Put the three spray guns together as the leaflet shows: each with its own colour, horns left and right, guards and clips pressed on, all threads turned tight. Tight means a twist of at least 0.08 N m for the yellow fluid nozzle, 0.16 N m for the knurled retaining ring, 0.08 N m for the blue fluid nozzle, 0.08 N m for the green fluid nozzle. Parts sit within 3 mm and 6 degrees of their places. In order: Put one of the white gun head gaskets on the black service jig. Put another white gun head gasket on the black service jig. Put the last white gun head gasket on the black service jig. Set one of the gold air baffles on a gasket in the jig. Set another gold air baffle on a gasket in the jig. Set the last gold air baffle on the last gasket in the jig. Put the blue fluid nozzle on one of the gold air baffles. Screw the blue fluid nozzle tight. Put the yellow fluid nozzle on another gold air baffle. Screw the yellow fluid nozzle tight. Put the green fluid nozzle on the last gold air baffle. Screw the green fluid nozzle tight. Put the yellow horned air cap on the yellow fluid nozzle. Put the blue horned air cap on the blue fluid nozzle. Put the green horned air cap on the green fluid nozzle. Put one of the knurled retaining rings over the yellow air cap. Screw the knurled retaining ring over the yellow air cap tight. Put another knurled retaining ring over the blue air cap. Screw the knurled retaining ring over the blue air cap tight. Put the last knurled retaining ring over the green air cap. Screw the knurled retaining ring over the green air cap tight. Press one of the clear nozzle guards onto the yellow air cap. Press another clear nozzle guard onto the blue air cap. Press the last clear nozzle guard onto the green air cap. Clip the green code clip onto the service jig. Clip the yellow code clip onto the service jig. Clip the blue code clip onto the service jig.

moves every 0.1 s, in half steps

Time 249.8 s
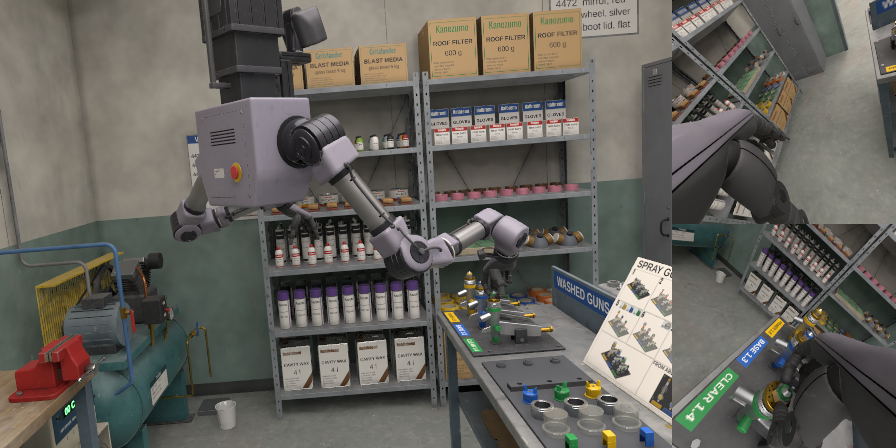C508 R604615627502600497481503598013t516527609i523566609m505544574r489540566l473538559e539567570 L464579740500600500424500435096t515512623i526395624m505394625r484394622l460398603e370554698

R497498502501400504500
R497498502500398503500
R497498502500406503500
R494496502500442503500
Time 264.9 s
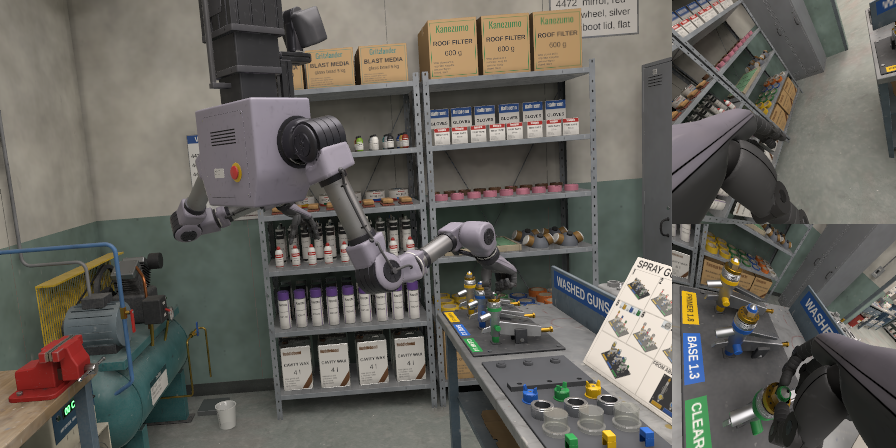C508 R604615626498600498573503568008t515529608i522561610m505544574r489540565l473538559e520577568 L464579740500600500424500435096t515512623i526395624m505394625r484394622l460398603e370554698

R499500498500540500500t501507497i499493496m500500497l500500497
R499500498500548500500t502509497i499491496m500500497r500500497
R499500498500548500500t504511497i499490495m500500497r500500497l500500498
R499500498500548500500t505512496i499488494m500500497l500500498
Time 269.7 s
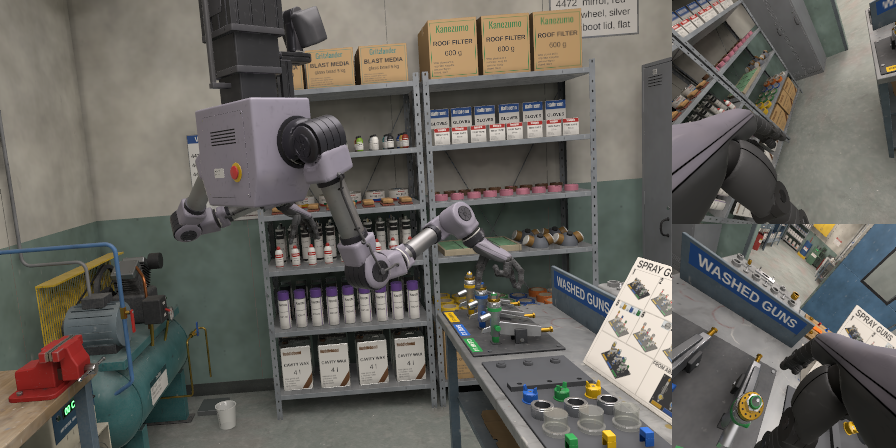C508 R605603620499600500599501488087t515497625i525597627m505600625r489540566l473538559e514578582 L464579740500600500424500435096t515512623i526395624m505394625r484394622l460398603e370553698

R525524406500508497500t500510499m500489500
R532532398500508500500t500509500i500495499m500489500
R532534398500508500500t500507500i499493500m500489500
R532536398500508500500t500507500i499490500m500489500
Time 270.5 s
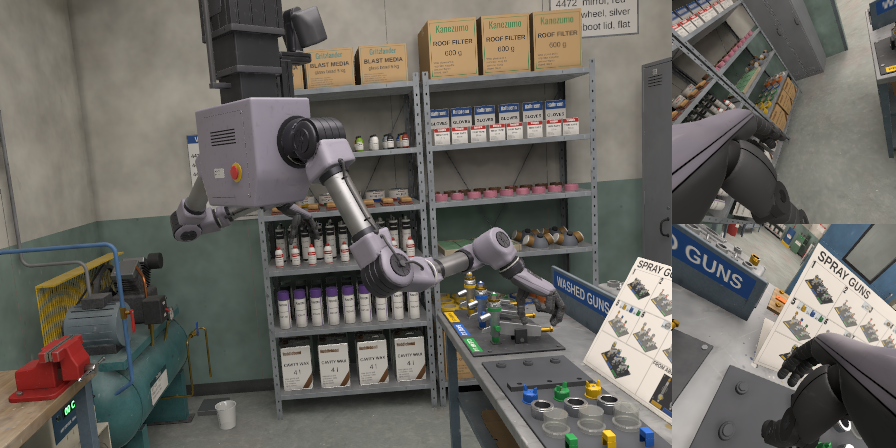C508 R619617577500600501597500478051t515514624i523580626m505579625r489540566l473538559e523570541 L464579740500600500424500435096t515512623i526395624m505394625r484394622l460398603e370553698

R534528397499508498500t500512499i499493499m500494499r500501498l500500498
R532528398499506498500t499500500i500499500m500499500r500500501l500500501
R531528397500506500500t500498500m500501500r500500501l500500501
R529526398500508500500
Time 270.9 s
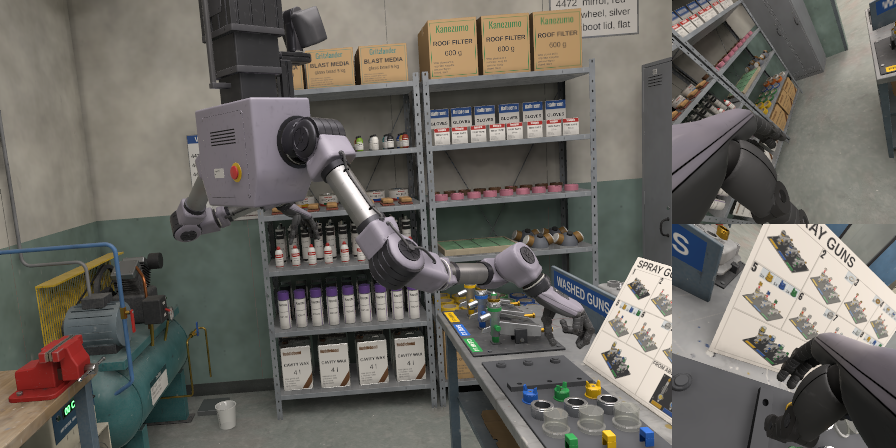C508 R626624555500600501596500473044t515518624i523577625m505576625r489540566l473538559e528562529 L464579740500600500424500435096t515512623i526395624m505394625r484394622l460398603e370553698

R527528405499508498500
R522528421499508498500
R516526446
R509528473500502500500
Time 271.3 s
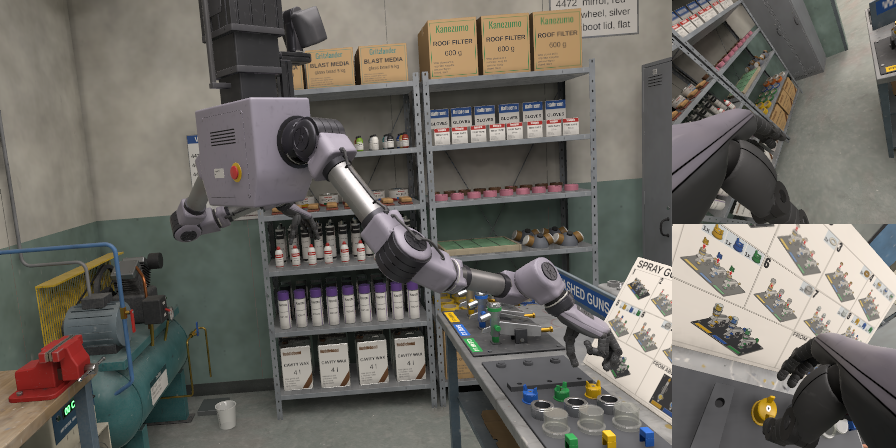C508 R631630538500600501595500468047t515516624i523578626m505578625r489540566l473538560e531558527 L464579740500600500424500435096t515512623i526395624m505394625r484394622l460398603e370553698

R501526492
R498516501
hold
hold
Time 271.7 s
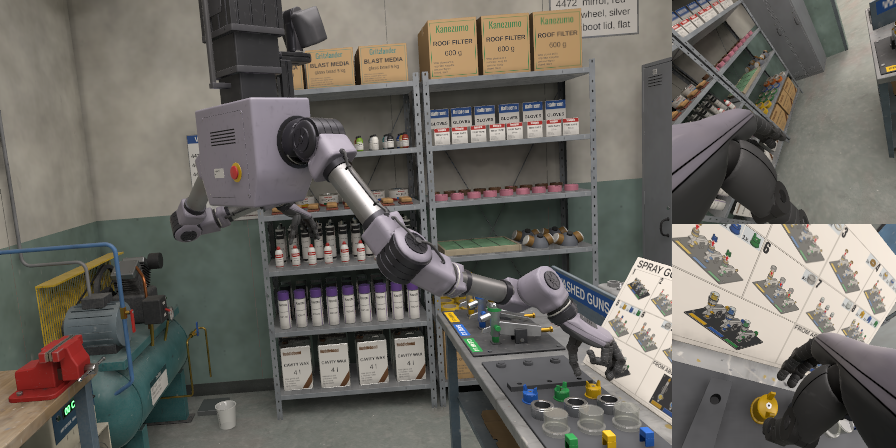C508 R632633537500600501595500468047t515516624i523578626m505578625r489540566l473538560e531560529 L464579740500600500424500435096t515512623i526395624m505394625r484394622l460398603e370554698

hold
R500516500
R500532500
R498538501
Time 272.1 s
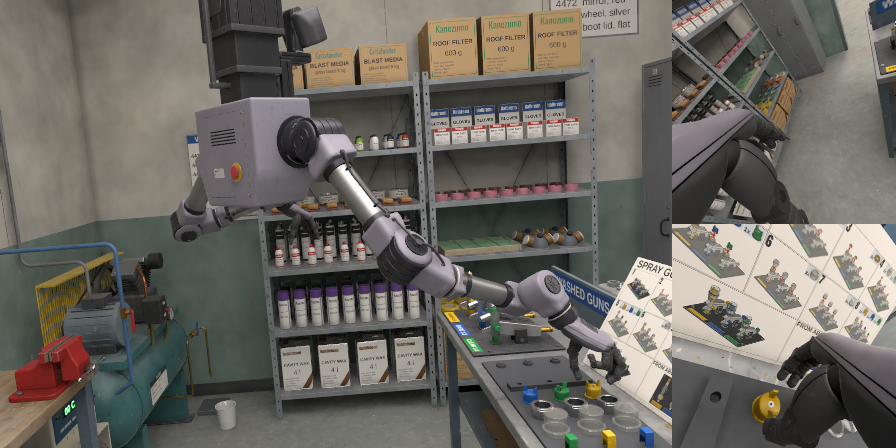C508 R632637537500600501595500468047t515516624i523578626m505578625r489540566l473538560e531561532 L464579740500600500424500435096t515512623i526395624m505394625r484394622l460398603e371554698

R500532500
R500526500499500498500
R500520500
hold
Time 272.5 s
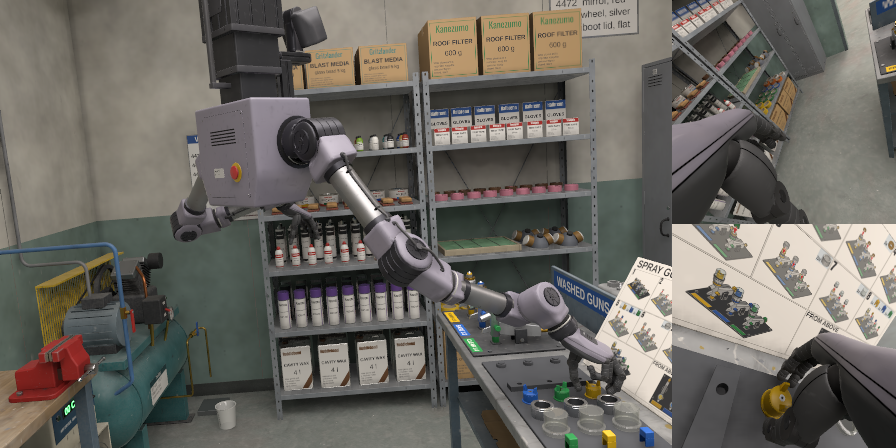C508 R632643537500600500595500468047t515516624i523578626m505578625r489540566l473538560e532564537 L464579740500600500424500435096t515512623i526395624m505394625r484394622l460398603e371554698

hold
R500500500
hold
Rt500502500i500498500m500499500
Rt500505500i500495500m500495500
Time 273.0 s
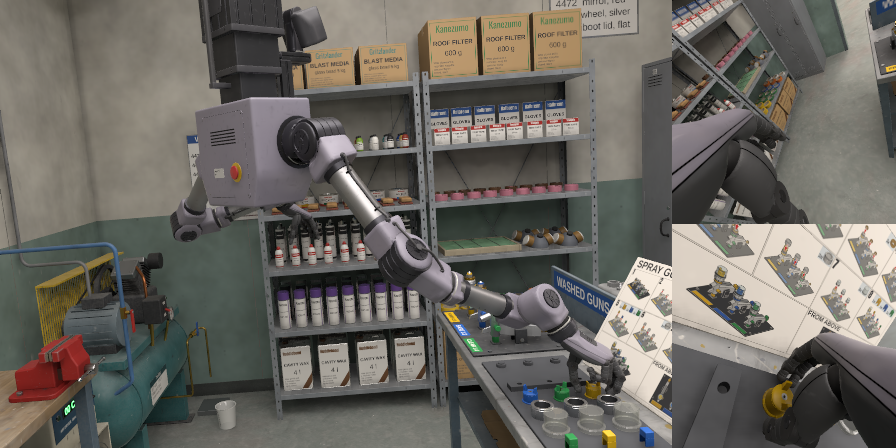C508 R632643537500600500595500468045t515517624i523577626m505577625r489540566l473538560e532564538 L464579740500600500424500435096t515512623i526395624m505394625r484394622l460398603e370554698

hold
Rt500504500i499495500m500495500
Rt500504500i499495500m500495500
Ri499494500m500495500
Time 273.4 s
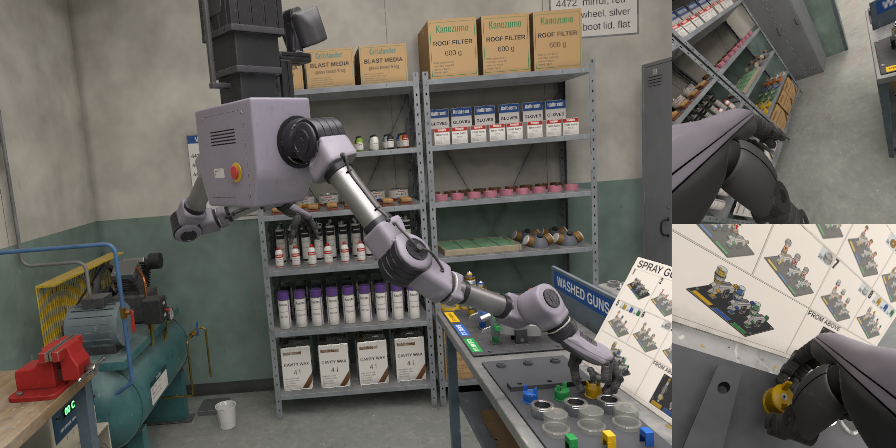C508 R631643537500600500595500468033t515522624i523570626m505571625r489540566l473538560e532564538 L464579740500600500424500435096t515512623i526395624m505394625r484394622l460398603e370554698

Rt500503500i499494500m500495500
Rt500504500i499494500m500495500
Ri499494500m500495500
Rt500499500i500499499m500495500
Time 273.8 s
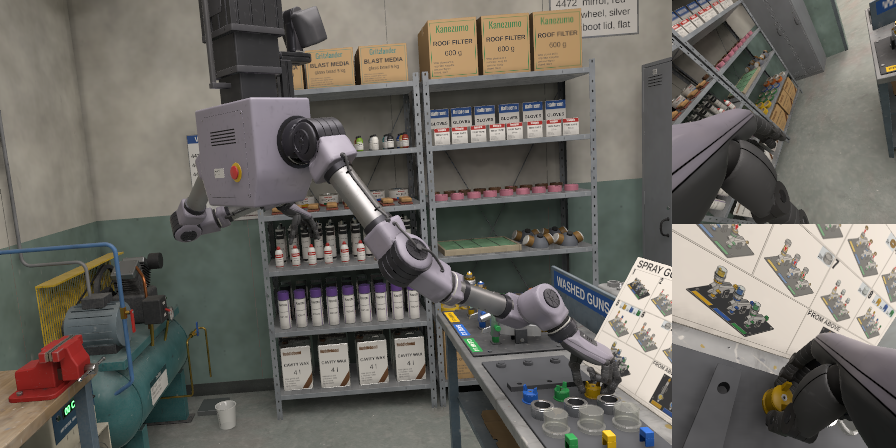C508 R632643537500600500595500468026t515524625i522565626m505565625r489540566l473538560e532564538 L464579740500600500424500435096t515512623i526395624m505394625r484394622l460398603e370553698

Ri500500499m500495500
Rt500504499i500496499m500500499
Rt501512498i499493499m500499499r500500498l500500498
Rt501514498i499492499m500498499r500500497
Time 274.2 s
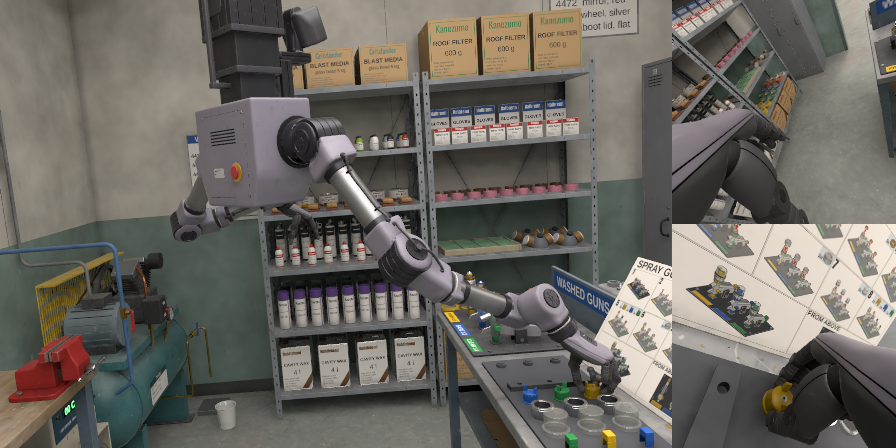C508 R632643537500600500595500468025t515524624i522564626m505564625r489540565l473538559e532564538 L464579740500600500424500435096t515512623i526395624m505394625r484394622l460398603e370554698

Rt501512498m500496499l500500497
R500494500r500500497
R502486499r500500497l500500498
R502474499l500500498
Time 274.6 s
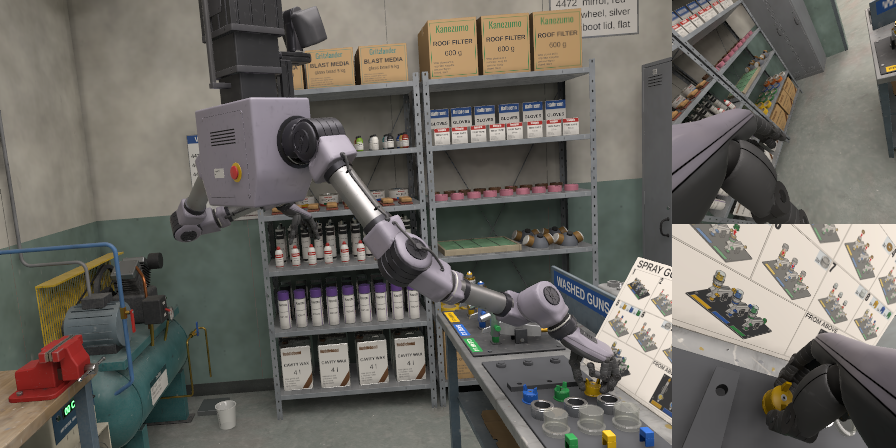C508 R632641537500600500595500467024t515525624i522564626m505564625r489540561l473538556e532563536 L464579740500600500424500435096t515512623i526395624m505394625r484394622l460398603e370554698

R500464503r500500497l500500498
R496456524498496501500
R493452546500490503500r500501497l500501498
R488450565501486502500
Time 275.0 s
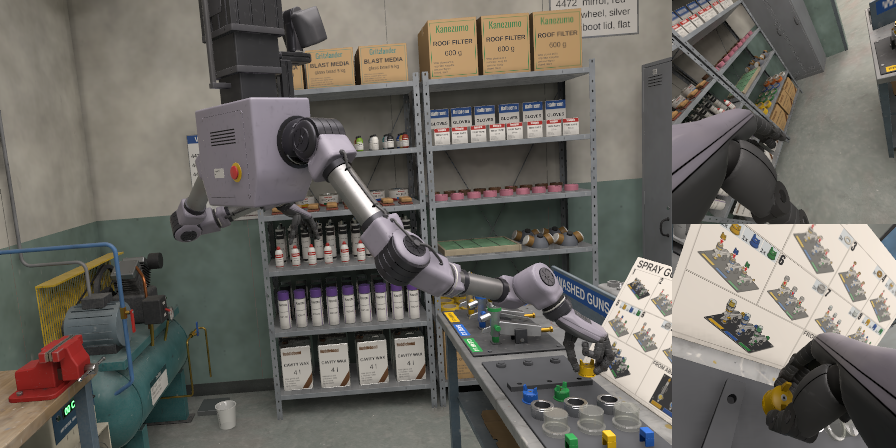C508 R630631543500600500596500472024t515525624i522564626m505564625r488541558l473538554e530561530 L464579740500600500424500435096t515512623i526395624m505394625r484394622l460398603e370553698

R486446580500482500500t501513497i499491497m500495498r500501498l500501498
R482448593500478500500t501514497r500501498l500501498
R481452599501474502500t502515496i499490497
R482454600501472502500i499491497m500495498r500501499l500501499
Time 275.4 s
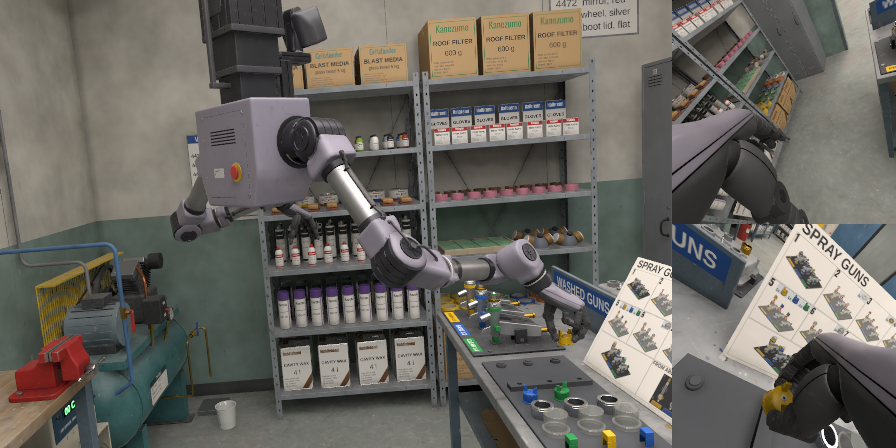C508 R626620564500600499599500489024t515525624i522563626m505563625r488542556l472539551e528562530 L464579740500600500424500435096t515512623i526395624m505394625r484394622l460398603e371554698

R484458599500472500500
R484462602500470500500r500501500
R480466604501468502500
R481470602501466502500
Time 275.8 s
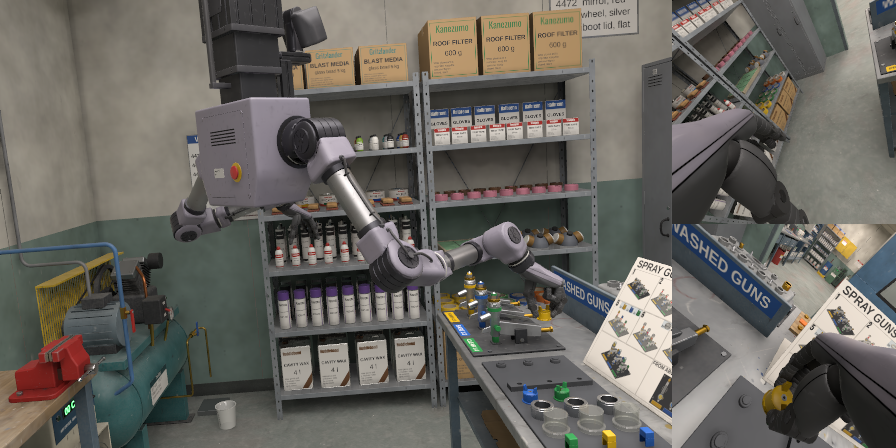C508 R622612586500600499599500512024t515525624i522564626m505563625r488543556l472540551e527567539 L464579740500600500424500435096t515512623i526395624m505394625r484394622l460398603e371554698

R480470604503464500500
R480472607503464500500
R482474606500466500500
R482474606500466500500
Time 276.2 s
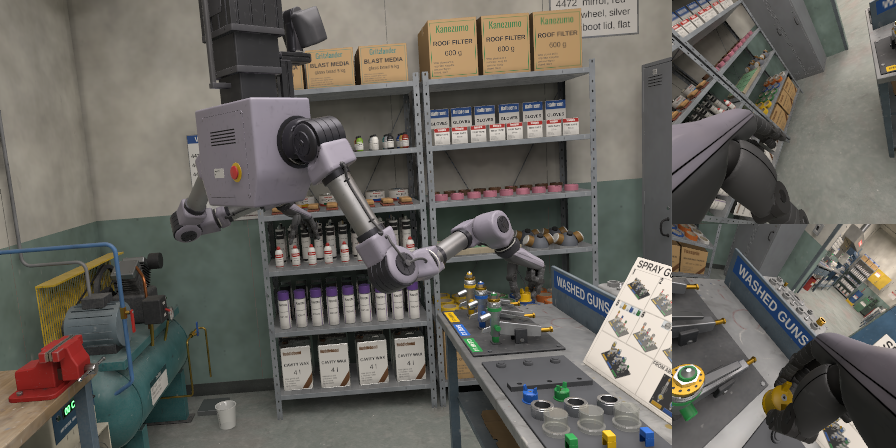C508 R618606609500600500593500538024t515525624i522564626m505563625r488543556l472540551e527572555 L464579740500600500424500435096t515512623i526395624m505394625r484394622l460398603e371554698

R482476606500464500500
R482480603500464500500
R482482603501466502500
R483482605501466502500
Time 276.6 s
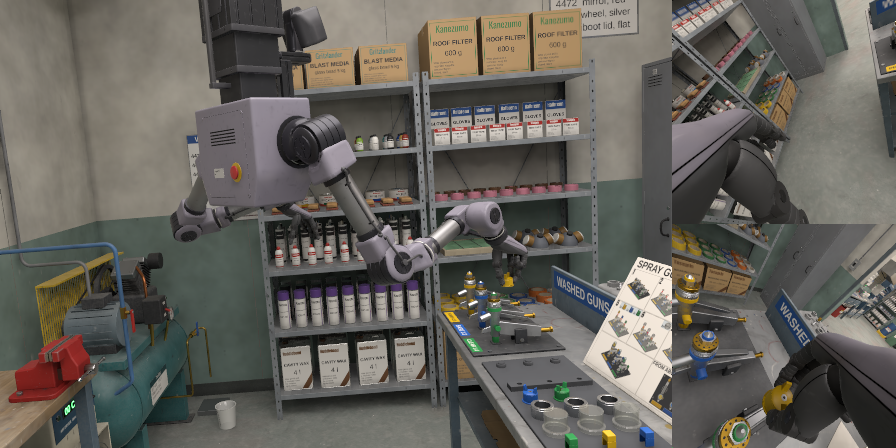C508 R613601632500600500579500561024t515525624i522564626m505563625r488543556l472540551e527574574 L464579740500600500424500435096t515512623i526395624m505394625r484394622l460398603e371554698

R483482605500466500500
R483484608500466500500
R482488606500468500500
R480492604500470500500
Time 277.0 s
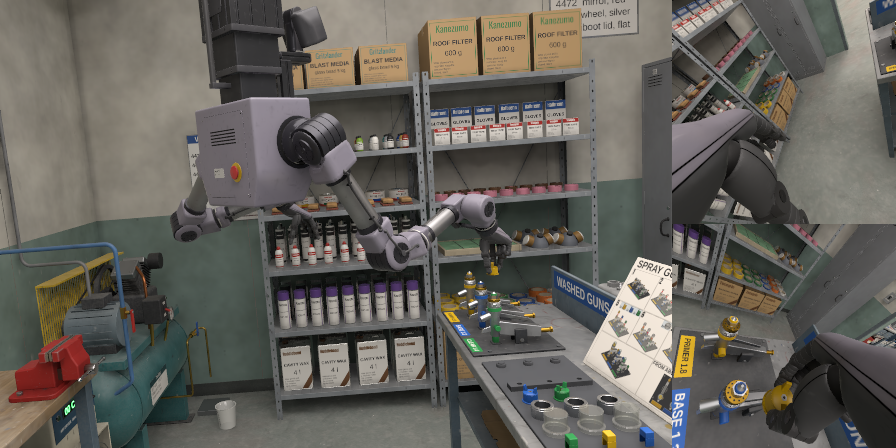C508 R609598655500600499561500579024t515525624i522564626m505563625r488543556l472540551e528570594 L464579740500600500424500435096t515512623i526395624m505394625r484394622l460398603e371554698

R482494606501470502500
R483498608501472502500
R481500609502474499500
R481504602502478499500
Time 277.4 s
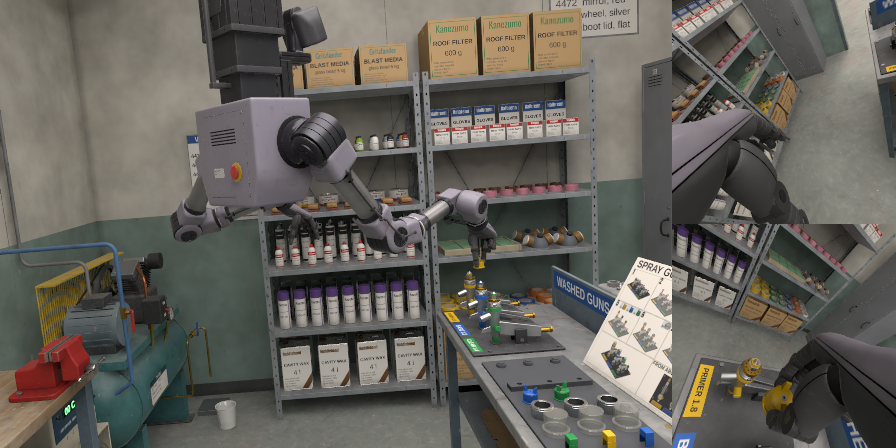C508 R605598679500600500543500590024t515525624i522564626m505563625r488543556l472540551e530561611 L464579740500600500424500435096t515512623i526395624m505394625r484394622l460398603e371554698

R482508593500480500500
R487514574500484500500
R489518557502488499500
R493524531502494499500
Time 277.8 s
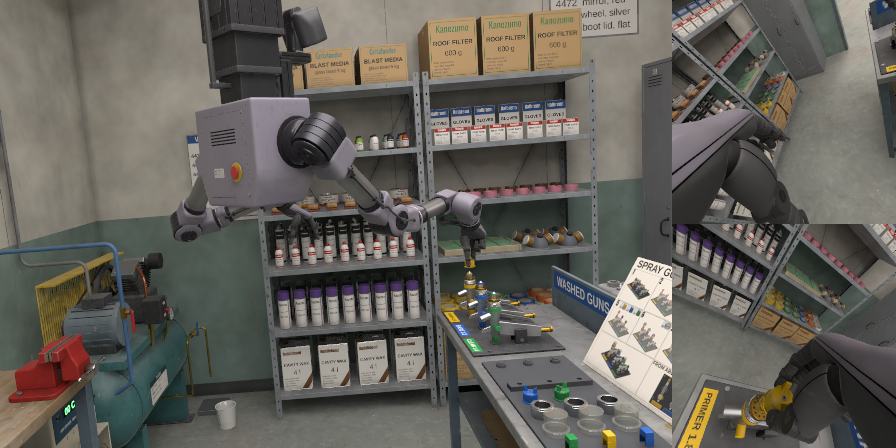C508 R602601694500600499533500594024t515525624i522564626m505563625r488543556l472540551e532551622 L464579740500600500424500435096t515512623i526395624m505394625r484394622l460398603e371554698

R497526510
R502518499
hold
hold
R500500500
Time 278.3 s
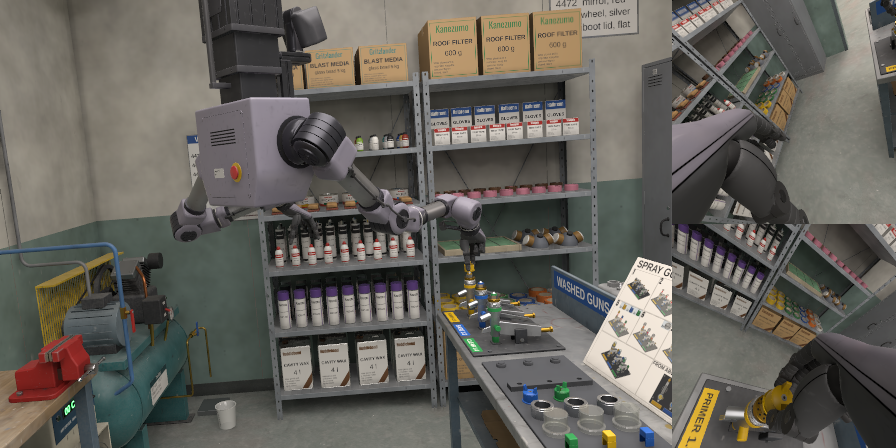C508 R602604695500600500533500594024t515525624i522564626m505563625r488543556l472540551e533550623 L464579740500600500424500435096t515512623i526395624m505394625r484394622l460398603e370554698

hold
R498504501500498500500
R500506503
R501508502t501514497i499489497
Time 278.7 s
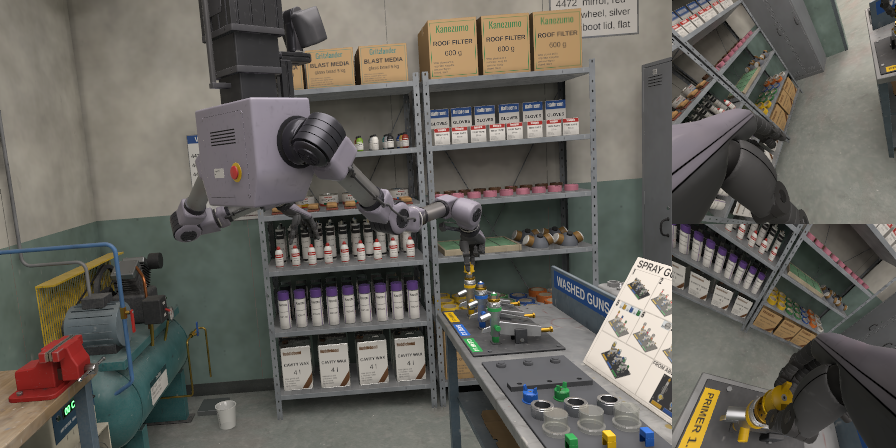C508 R602605695500600500532500595024t515525624i522564626m505563625r488543556l472540551e533550623 L464579740500600500424500435096t515512623i526395624m505394625r484394622l460398603e370554698

R502510499501500502500
R499510498
R500508500
R500510500
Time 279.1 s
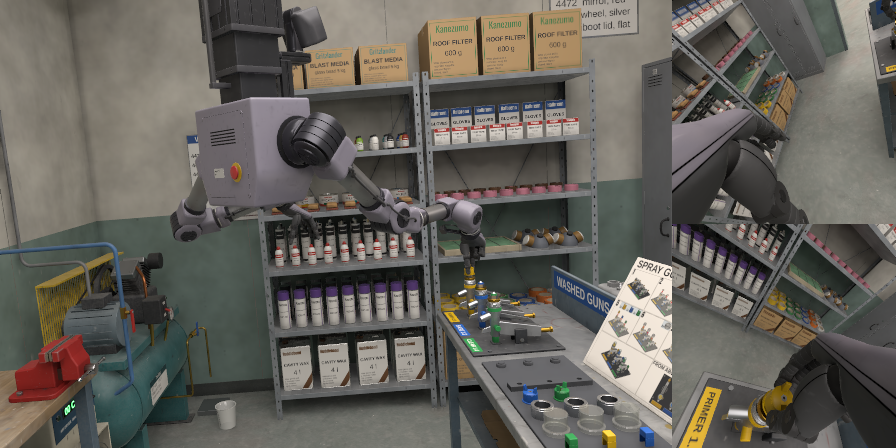C508 R602608695500600500532500595024t515525624i522563626m505563625r488543556l472540551e533550623 L464579740500600500424500435096t515512623i526395624m505394625r484394622l460398603e370554698

R500510500
R500510500
R500508500
R500508500
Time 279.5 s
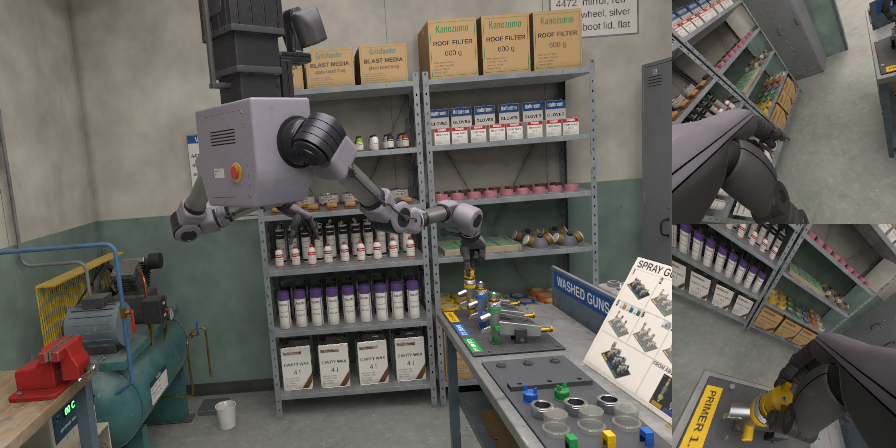C508 R602610695500600500532500595024t515524624i522563626m505563625r488543556l472540551e534549623 L464579740500600500424500435096t515512623i526395624m505394625r484394622l460398603e370554698

R500508500
R500500500
Rm500497499
hold
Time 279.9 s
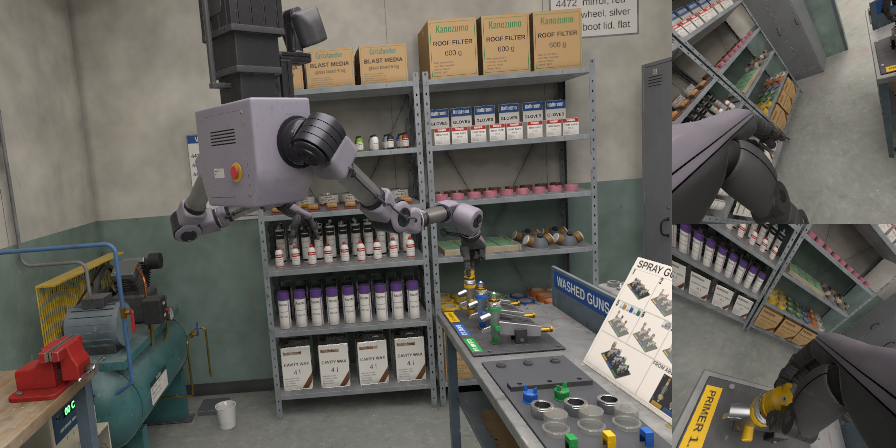C508 R602610695500600500532500595024t515524625i522563626m505563625r488543556l472540551e534549623 L464579740500600500424500435096t515512623i526395624m505394625r484394622l460398603e370554698

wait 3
Rt502513497i499492497
R500502500t501506499i500497499m500499500
Rt500499500i500501500m500501500
hold
Rt500499500m500501500
R500498500i500501500m500501500
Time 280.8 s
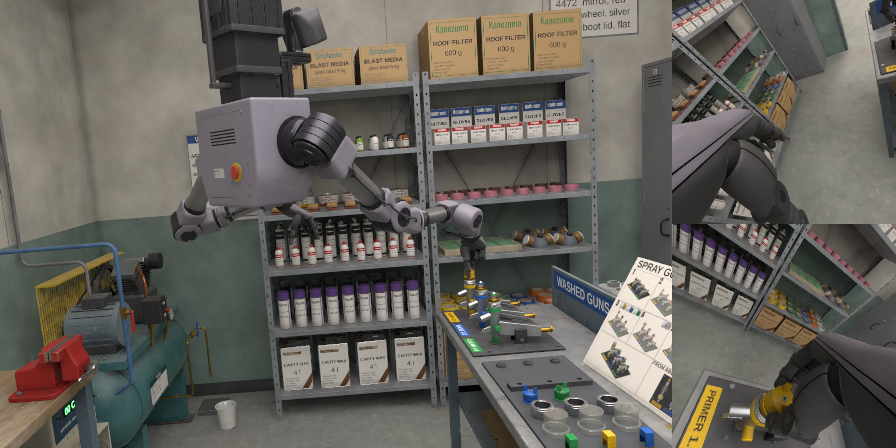C508 R602610695500600500532500595027t515522625i522564626m505564625r488543556l472540551e534549623 L464579740500600500424500435096t515512623i526395624m505394625r484394622l460398603e370554698

R500492500t500498500i500502500m500503500
R500482500t500494500i501507500m500507500r500499502l500499502
R498470501t500492500i501511500m500510500r500499505l500499504
R498458501t500493500i501511500m500510500r500499505l500499504
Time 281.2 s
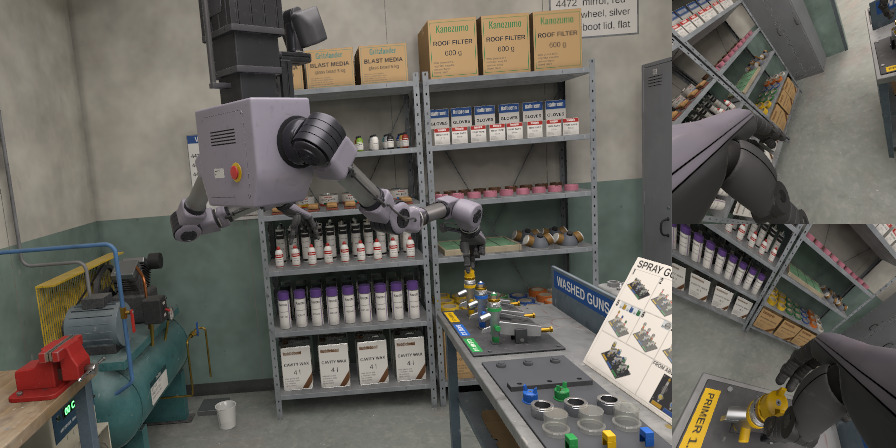C508 R602605695500600500532500595042t515516625i523573626m505573625r488542559l473539554e533550623 L464579740500600500424500435096t515512623i526395624m505394625r484394622l460398603e370553698

R500450500t500497500m500507500r500499505l500499505
R502446496t501500500r500499505l500499504
R500454477500508500500r500499504l500499503
R497468454500516500500t500501500r500499503
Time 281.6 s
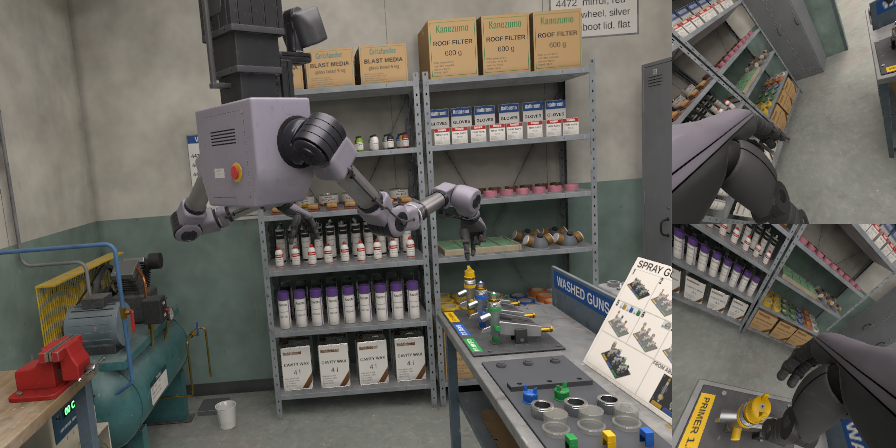C508 R602594692500600501536499593048t515515625i523578626m505578625r489541565l473538559e531552622 L464579740500600500424500435096t515512623i526395624m505394625r484394622l460398603e370553698

R496486427500520500500l500500501
R497498408498522501500l500500501
R496512394498524501500
R496522391500522500500
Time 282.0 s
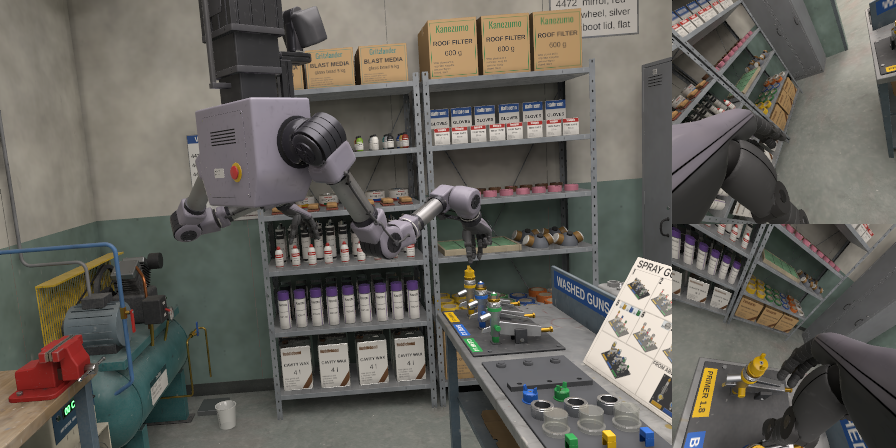C508 R601594671500600501551499586048t515515625i523578626m505578625r489540566l473538560e525564610 L464579740500600500424500435096t515512623i526395624m505394625r484394622l460398603e370553698

R495524390500522500500
R496522391498522501500
R497518393498520501500
R498514390498520501500
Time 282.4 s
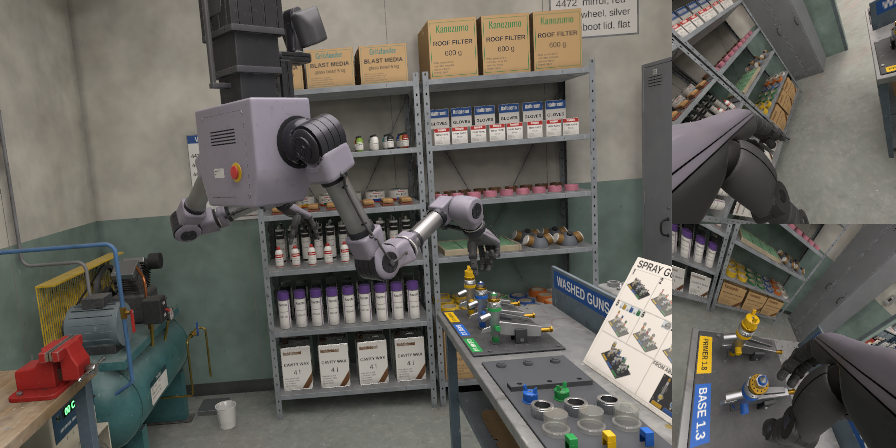C508 R600599647500600500564499577048t515515625i523578626m505578625r489540566l473538560e521574591 L464579740500600500424500435096t515512623i526395624m505394625r484394622l460398603e370553698

R496512391500522500500
R496510391500522500500
R495512390498522501500
R497512396498520501500
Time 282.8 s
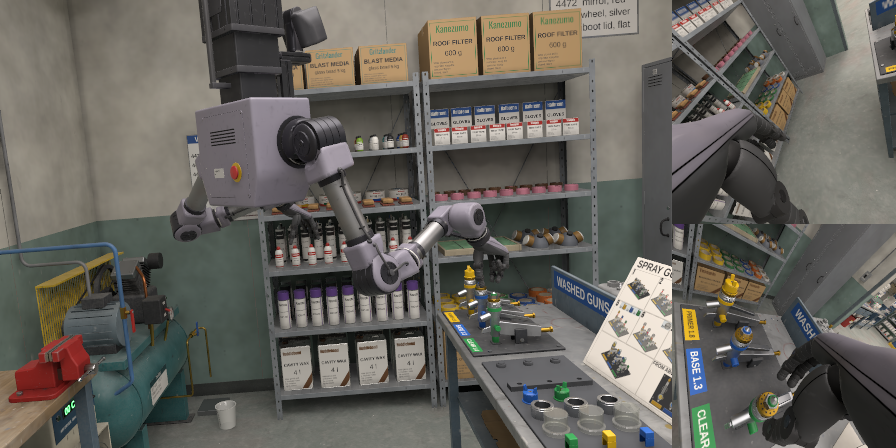C508 R599601623500600500576500565048t515515625i523578626m505578625r489540566l473538560e518577566 L464579740500600500424500435096t515512623i526395624m505394625r484394622l460398603e370553698

R495516400500520500500
R496522404500522500500
R496528404500522500500
R497530408500520500500
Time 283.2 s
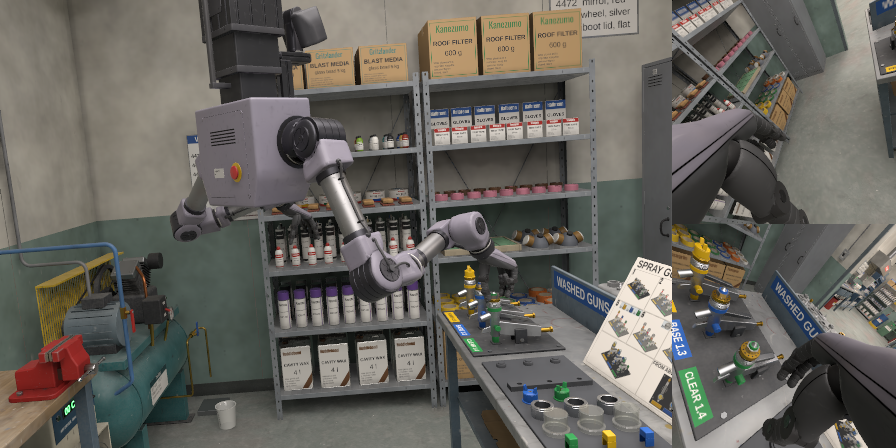C508 R599606602500600500585500552048t515515625i523578626m505578625r489540566l473538560e516572540 L464579740500600500424500435096t515512623i526395624m505394625r484394622l460398603e370553698

R497534406500522500500
R497534406500522500500
R496536404500522500500
R497536403500522500500
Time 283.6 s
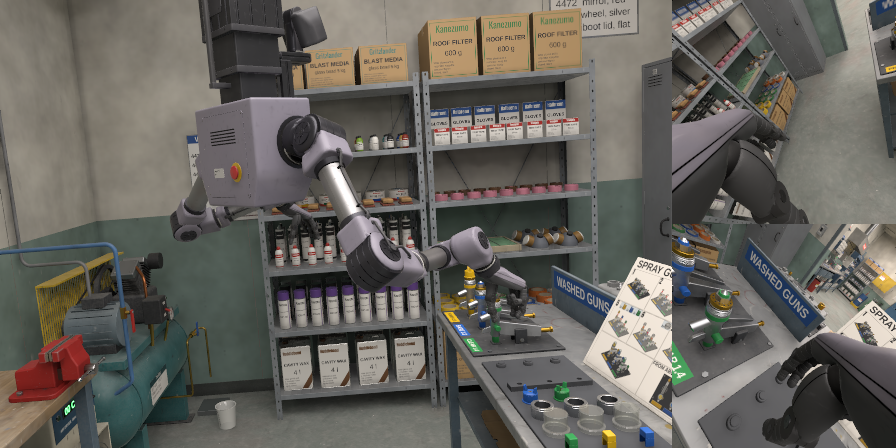C508 R598614581500600500593500537048t515515625i523578626m505578625r489540566l473538560e515560518 L464579740500600500424500435096t515512623i526395624m505394625r484394622l460398603e370553698

R496536401500520500500
R495536397500520500500
R496536394500522500500
R497534396500522500500
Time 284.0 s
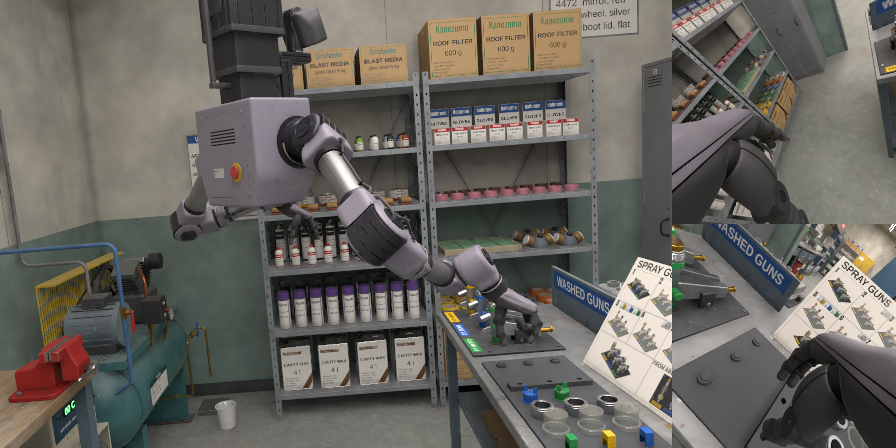C508 R597622558500600500598500522048t515515625i523578626m505578625r489540566l473538560e516544503 L464579740500600500424500435096t515512623i526395624m505394625r484394622l460398603e370553698

R497534396500524500500
R496532401500524500500
R494534415500522500500
R497532438500518500500
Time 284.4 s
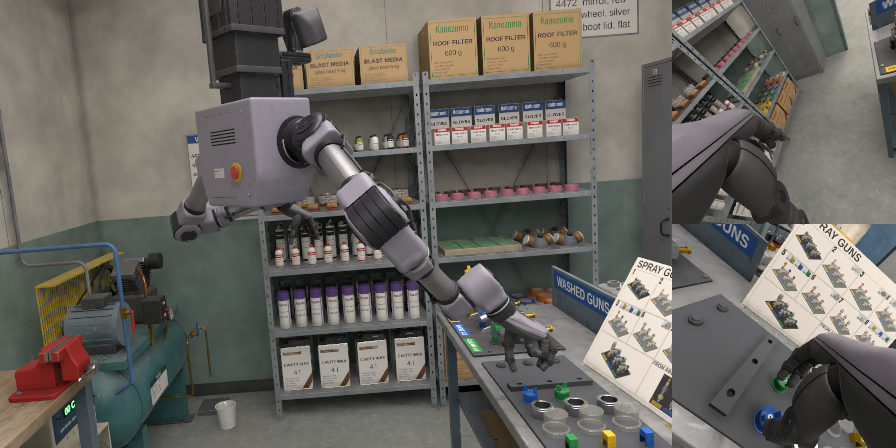C508 R597629538500600501600500505048t515515625i523578626m505578625r489540566l473538560e516535498 L464579740500600500424500435096t515512623i526395624m505394625r484394622l460398603e370553698

R500530467499512498500
R500526490
R498516501
hold
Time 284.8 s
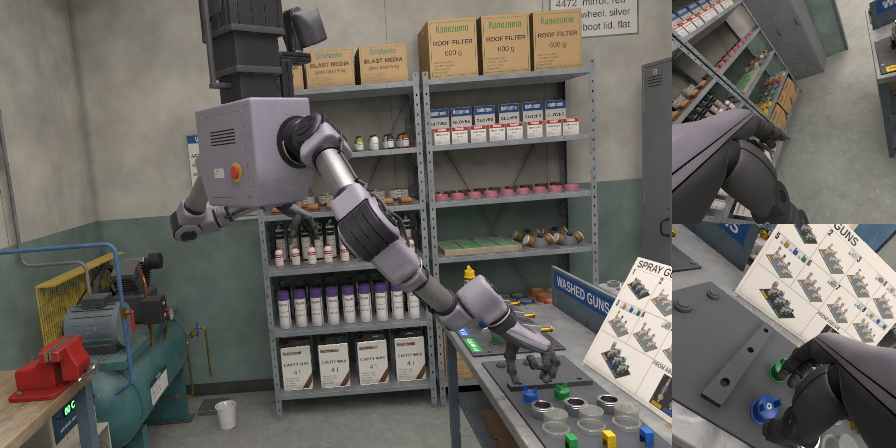C508 R596633536501600500600499502048t515515625i523578626m505578625r489540566l473538560e512541500 L464579740500600500424500435096t515512623i526395624m505394625r484394622l460398603e370554698

hold
hold
R500516500501500502500
R500532500
